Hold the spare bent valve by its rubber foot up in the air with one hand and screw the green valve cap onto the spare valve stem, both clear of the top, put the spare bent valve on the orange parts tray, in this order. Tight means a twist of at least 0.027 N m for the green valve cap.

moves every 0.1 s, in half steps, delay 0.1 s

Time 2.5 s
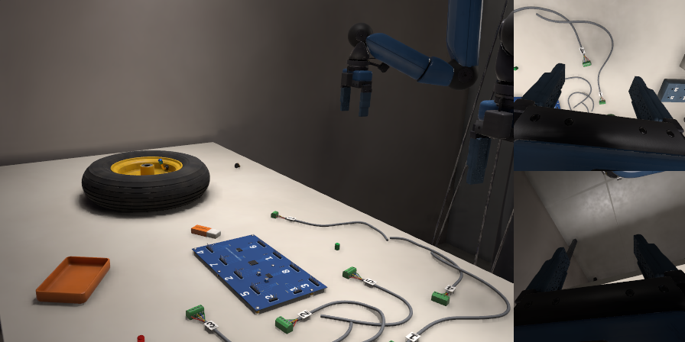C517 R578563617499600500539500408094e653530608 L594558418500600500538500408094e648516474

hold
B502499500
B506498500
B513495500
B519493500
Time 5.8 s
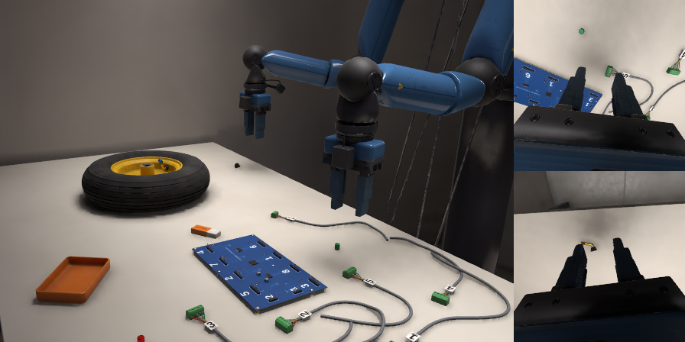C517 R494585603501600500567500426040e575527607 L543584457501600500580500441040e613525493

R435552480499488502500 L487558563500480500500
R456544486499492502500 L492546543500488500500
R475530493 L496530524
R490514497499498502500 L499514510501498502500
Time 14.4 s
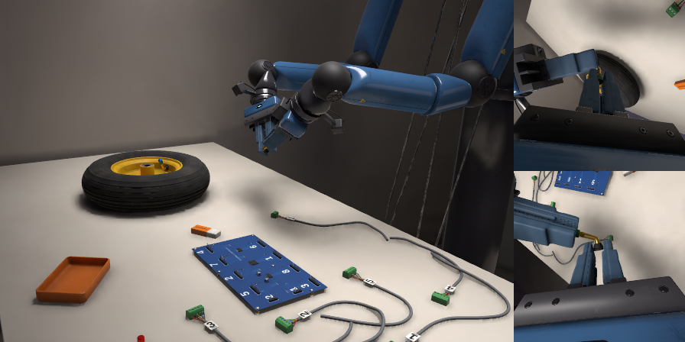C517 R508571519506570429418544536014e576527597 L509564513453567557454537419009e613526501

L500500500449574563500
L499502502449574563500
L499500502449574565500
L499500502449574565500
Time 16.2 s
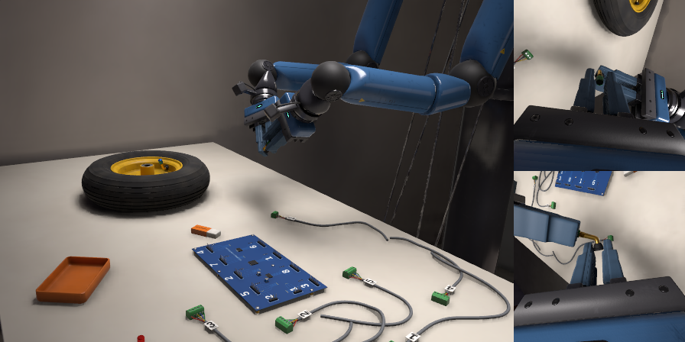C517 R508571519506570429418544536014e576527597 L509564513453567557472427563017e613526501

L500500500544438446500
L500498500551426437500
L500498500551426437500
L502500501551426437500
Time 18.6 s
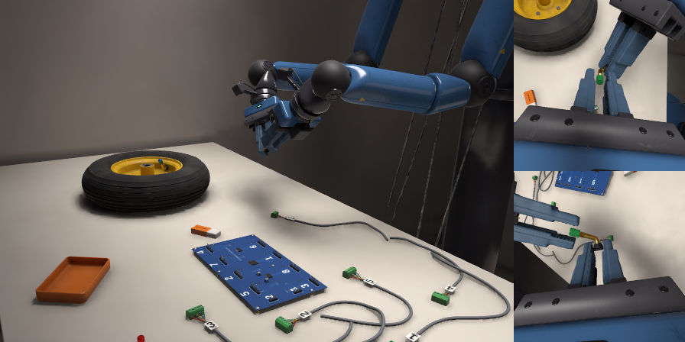C517 R508571519506570429418544536014e576527597 L509564513453568557575496566017e613526501

L500498500551426437496
L501498498551426437500
L500500500547430443500
L500500500531456465500
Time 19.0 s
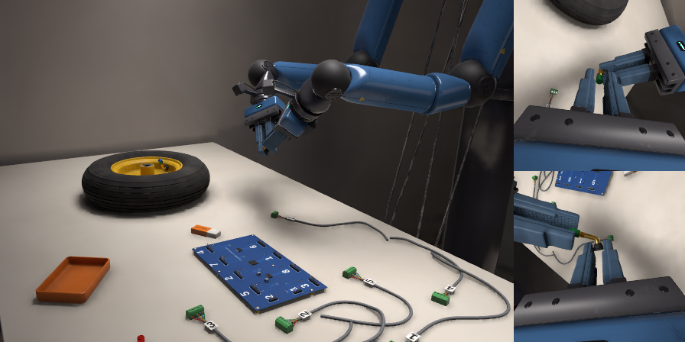C517 R508571519506570429418544536014e576527597 L509563513453568557517444581017e613526501

hold
L500498500501498498497
L500498500
L500500500500500500497
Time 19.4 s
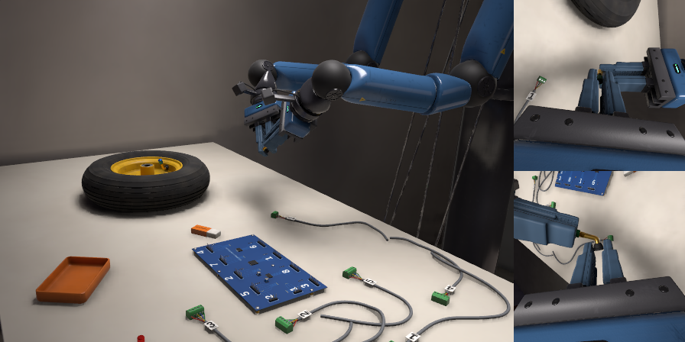C517 R508571519506570429418544536014e576527597 L509563513453568557509440579010e613526501

hold
hold
hold
L502500501478532527500
L502500501456564552500
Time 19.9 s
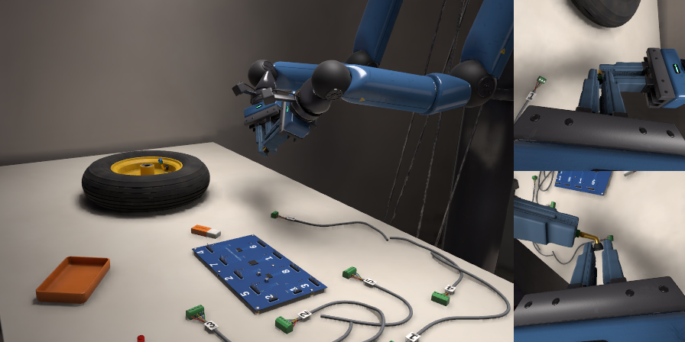C517 R508571519506570429418544536014e576527597 L509563513453567557521446582009e613526501

L500500500450574561500
L500500500449574563500
L500500500449574563500
L500500500449574563500
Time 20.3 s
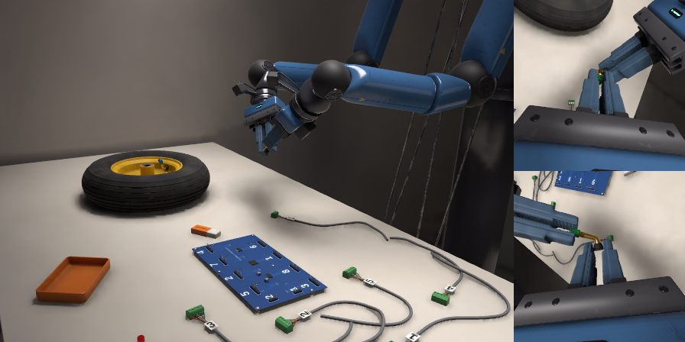C517 R508571519506570429418544536014e576527597 L509563513453567557573493568009e613526501

L500500500449574563500
L500500500447574562500
L500500500447574562500
L500500500449574563500
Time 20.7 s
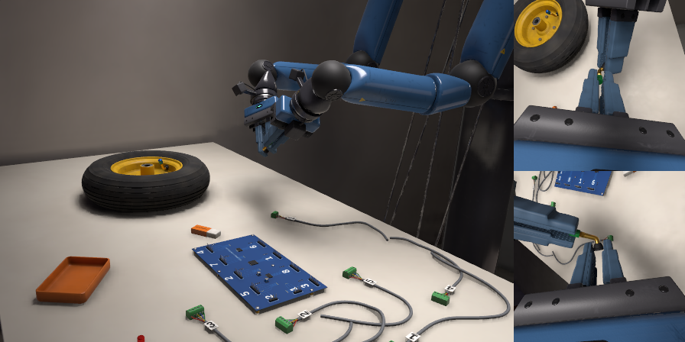C517 R508571519506570429418544536014e576527597 L509563513453568557586549512009e613526501

L500500500449576563500
L500500500449576563500
L500500500449574563500
L500500500449574563500
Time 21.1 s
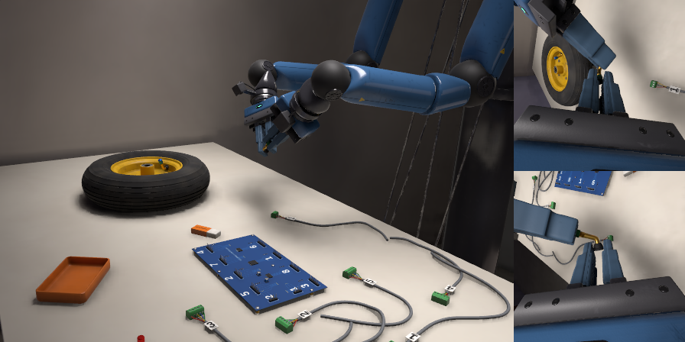C517 R508571519506570429418544536014e576527597 L509563513454567558534573442009e613526501

L500500500447574564500
L500500500447574564500
L500500500449574563500
L500500500449574563500
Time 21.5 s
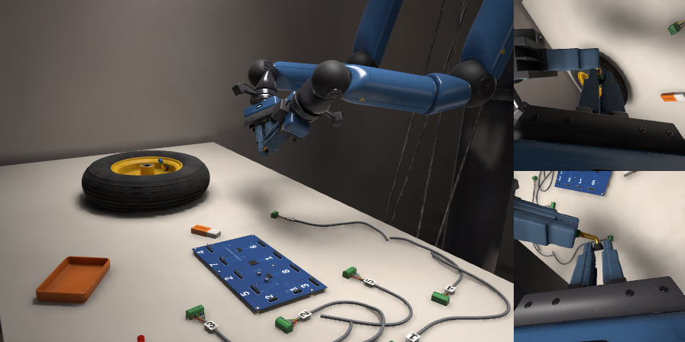C517 R508571519506570429418544536014e576527597 L509564513453568557462543418009e613526501

L500500500449574563500
L500500500447574562500
L500500500447574562500
L499500502449574563500
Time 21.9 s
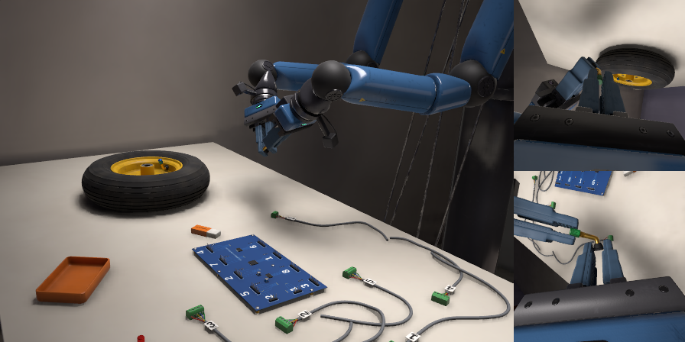C517 R508571519506570429418544536014e576527597 L509564513453568557415485449009e613526501

L499500502449576563500
L500500500449576563500
L500500500449574563500
L500500500449574563500
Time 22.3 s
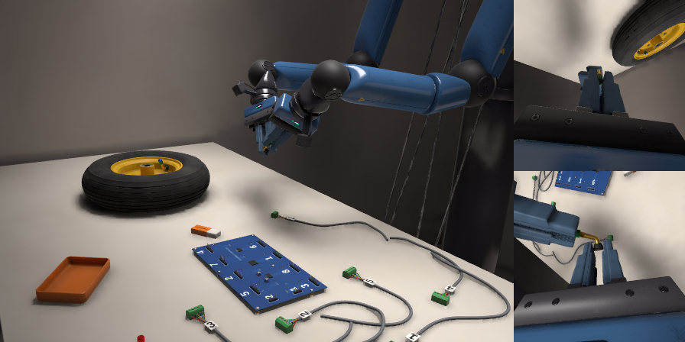C517 R508571519506570429418544536014e576527597 L509564513454568557420441505009e613526501

L502500501449574565500
L501500502452570559508
L499500502469544535500
L500500500490516512500
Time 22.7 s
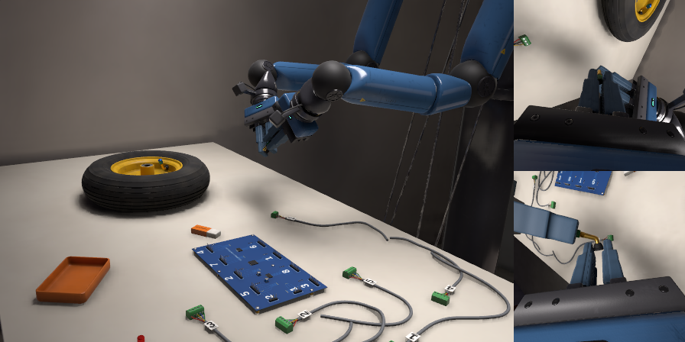C517 R508571519506570429418544536014e576527597 L509564513453568557470428562009e613526501

L500500500499502502500
L500500500
hold
hold
hold
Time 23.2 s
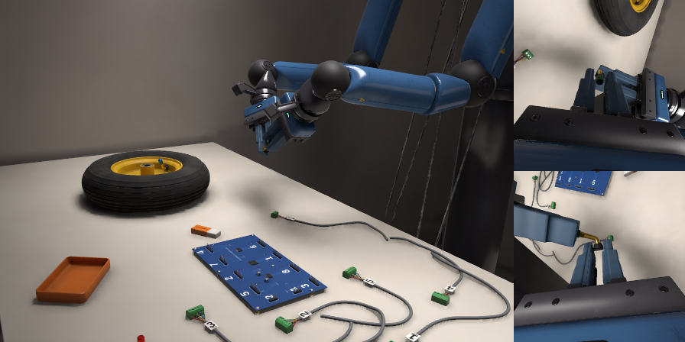C517 R508571519506570429418544536014e576527597 L509564513453568557471428563017e613526501

hold
L500498500522468475500
L500498500542436447500
L502500501551426437500
L500500500551426437500
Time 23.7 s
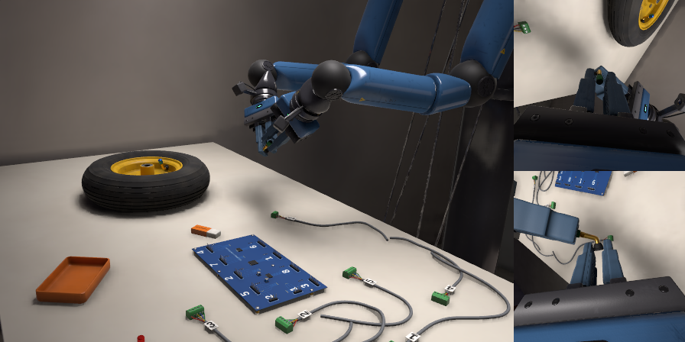C517 R508571519506570429418544536014e576527597 L509564513453568557426435517017e613526501

L500500500551426437500
L500498500551426437500
L502500501551426437500
L500500500551426437500
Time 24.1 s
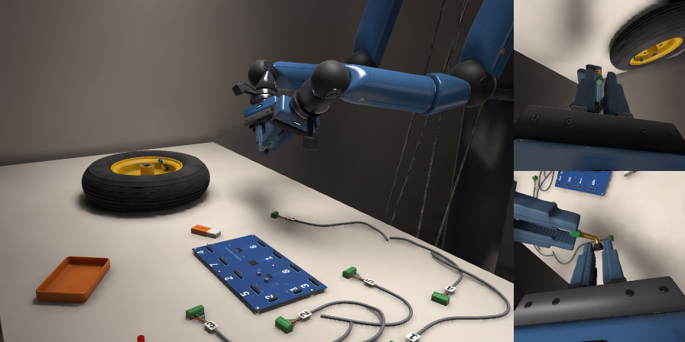C517 R508571519506570429418544536014e576527597 L509564513454568557414481452017e613526501

L500498500551424437500
L500498500551424437500
L502500501551426437500
L500500500553426438500
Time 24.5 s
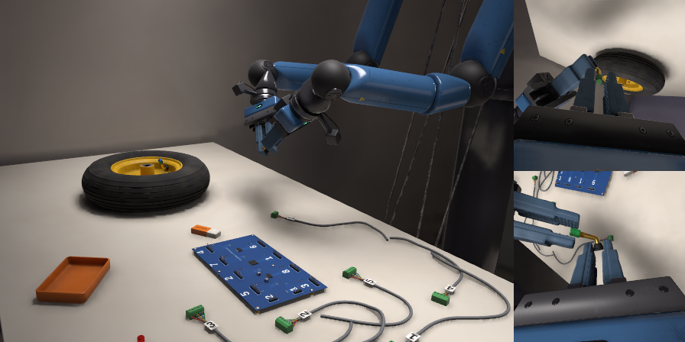C517 R508571519506570429418544536014e576527597 L509564513454568557451534420017e613526501

L500498500553426438500
L500498500551426437500
L500500500551426437500
L500500500551424437500
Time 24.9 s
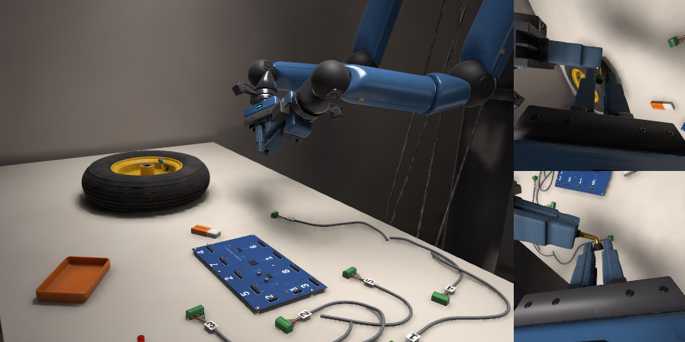C517 R508571519506570429418544536014e576527597 L509564513454568557522571433017e613526501

L502500501551424437500
L502498501551426437500
L500498500551426437500
L500500500551426437500
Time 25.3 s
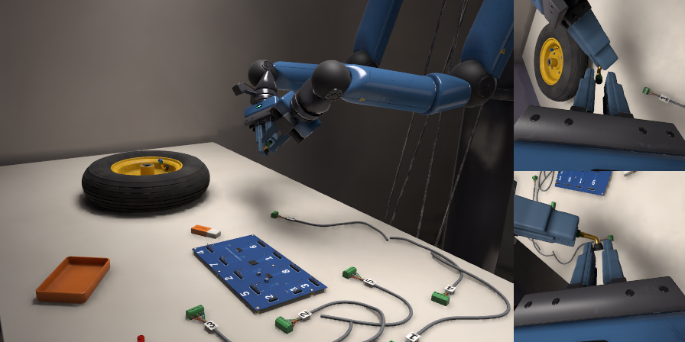C517 R508571519506570429418544536014e576527597 L509563513454568557582557499017e613526501

L500500500551426437500
L500498500551424437500
L500498500550424439500
L502500501550426439500
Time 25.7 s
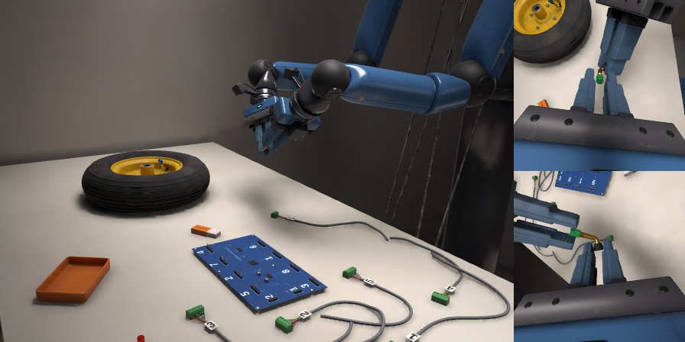C517 R508571519506570429418544536014e576527597 L509563513453568557583512555017e613526501

L500500500553426438500
L500500500553424438496
L500500500551424437500
L502500501548430441500
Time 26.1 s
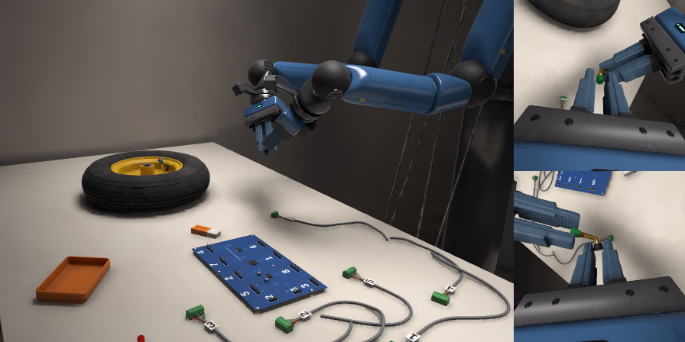C517 R508571519506570429418544536014e576527597 L509564513453568557533454582013e614526501

L500498500529458464497
L500498500510486488500
L500498500502498499497
L500500500500500500500
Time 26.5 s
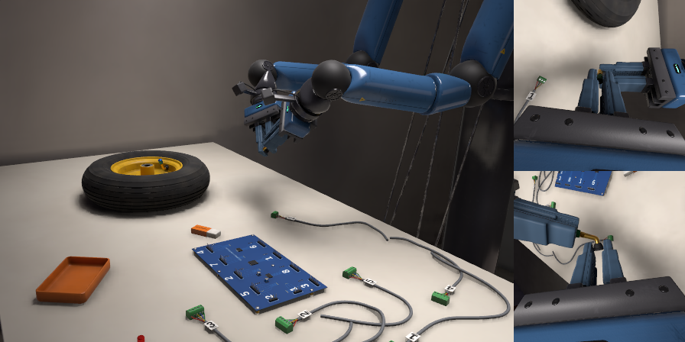C517 R508571519506570429418544536014e576527597 L509564513453568557508439579009e613526501

hold
hold
L500500500478532527500
L500500500456564552500
L500500500450574561500
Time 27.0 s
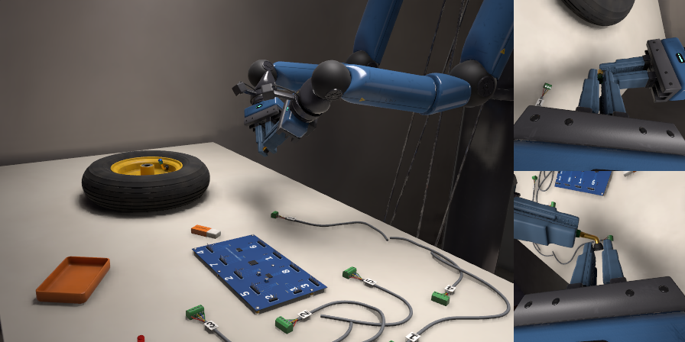C517 R508571519506570429418544536014e576527597 L509564513454568557546464581009e613526501

L500500500449574563500
L500500500449574565500
L502500501449574563500
L502500501449574563500
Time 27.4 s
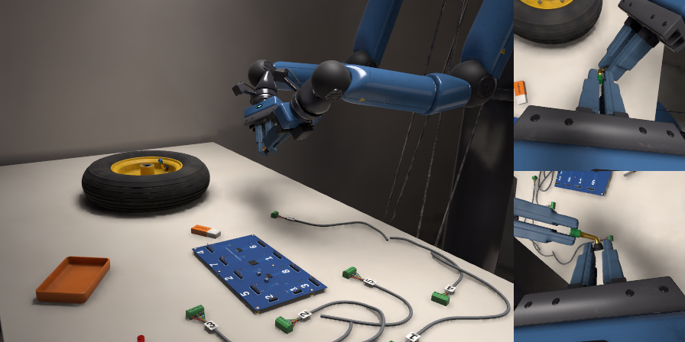C517 R508571519506570429418544536014e576527597 L509564513453568557587523544009e613526501

L500500500449576563500
L500500500447576562500
L500500500447574562500
L500500500449574563500
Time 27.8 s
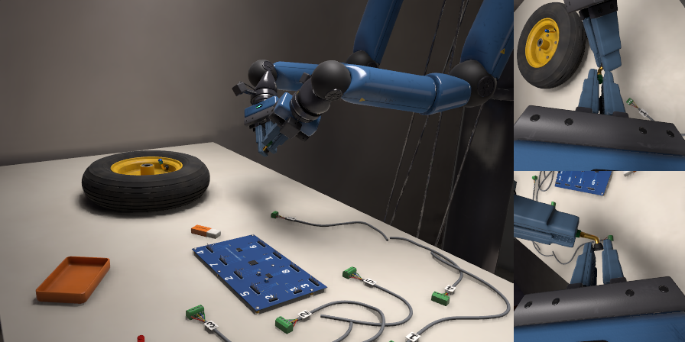C517 R508571519506570429418544536014e576527597 L509564513453568557570568478009e613526501

L500500500449574563500
L500500500449574563500
L500500500447574562500
L500500500447574562500
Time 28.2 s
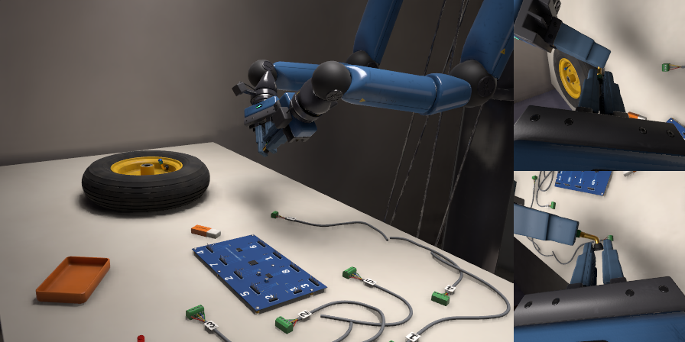C517 R508571519506570429418544536014e576527597 L509564513453568557508567426009e613526501

L500500500447576562500
L500500500449576563500
L500500500449574563500
L500500500449574563500
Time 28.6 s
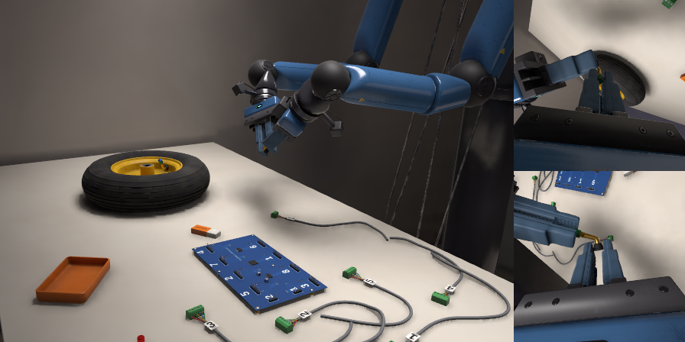C517 R508571519506570429418544536014e576527597 L509564513453567557439523424009e613526501

L500500500447574564500
L500500500447574562500
L500500500449574563500
L500500500449574563500
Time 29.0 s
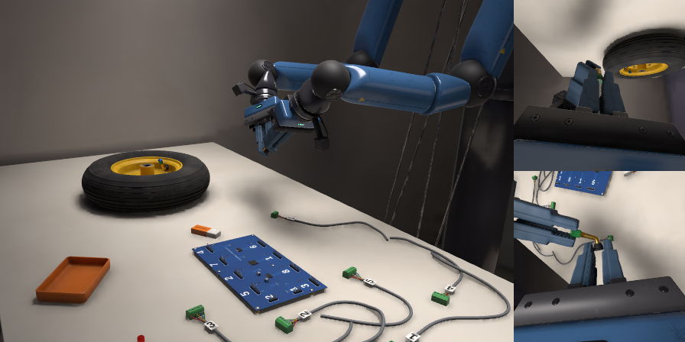C517 R508571519506570429418544536014e576527597 L509564513454567557411463471009e613526501

L500500500449574565500
L500500500449574565500
L500500500449574563500
L500500500447574562500
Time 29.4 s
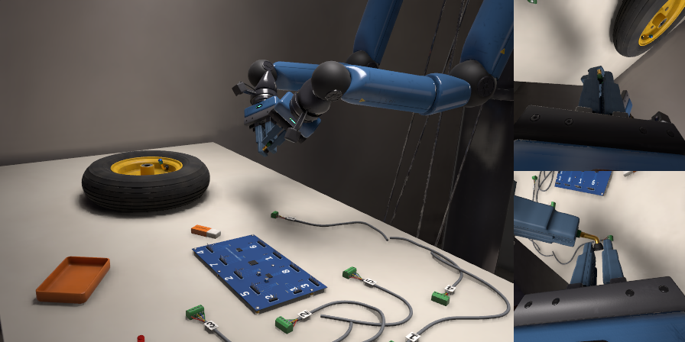C517 R508571519506570429418544536014e576527597 L509564513454568557442428538009e613526501

L500500500450568559508
L500500500471542538500
hold
L500500500498502501500
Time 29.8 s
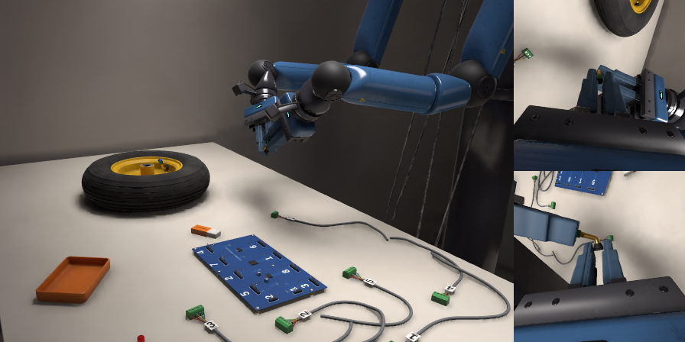C517 R508571519506570429418544536014e576527597 L509564513453567557472427563017e613526501

hold
hold
L500500500522468473500
L500500500544436448500
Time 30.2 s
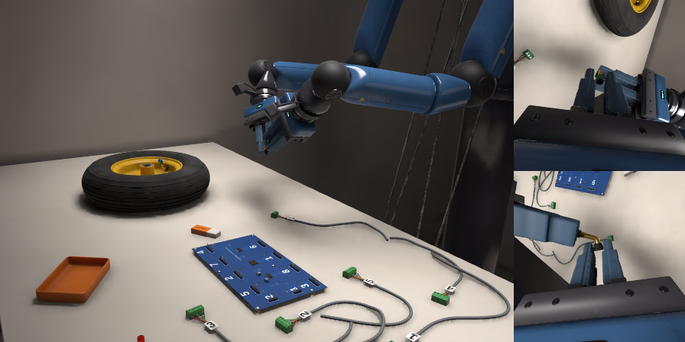C517 R508571519506570429418544536014e576527597 L509564513453568557460427555017e613526501

L502498501550426439500
L502498501553426438500
L500500500553426438500
L500500500551426437500
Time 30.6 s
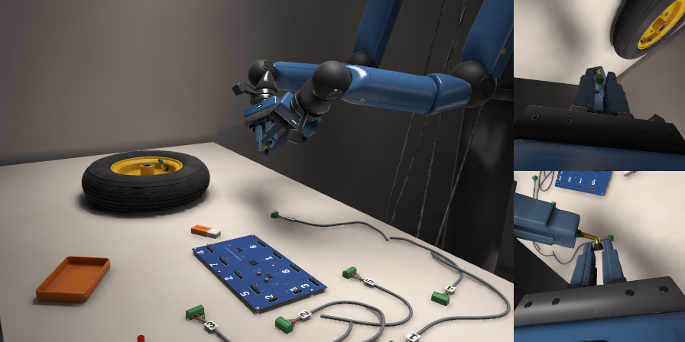C517 R508571519506570429418544536014e576527597 L509564513453567557415448491017e613526501

L499498502551426437500
L499498502551426437500
L500500500551426437500
L502500501551426437500
